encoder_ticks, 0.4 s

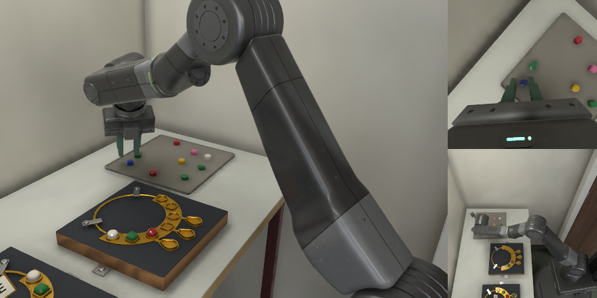R joints 22 50 59 -13 53 35, 672 -353 843, 23 -28 -93, -77 -64 0, 26. Torso joints 307. Base. Camera 150 451 1286, 30 -86 -42, -94 -35 5
2294,2617,2716,1904,2652,2443,26,307,0,0,2048

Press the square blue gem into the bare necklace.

2295,2625,2727,1901,2632,2447,26,307,0,0,2048
